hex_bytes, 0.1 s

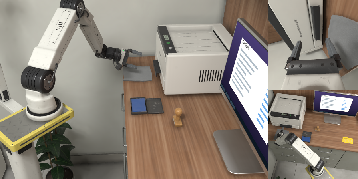R 14 707 1330, 95 31 6, -31 95 -2, 68. Camera 811, 0 55 83, 100 0 0

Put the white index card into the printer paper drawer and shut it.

done
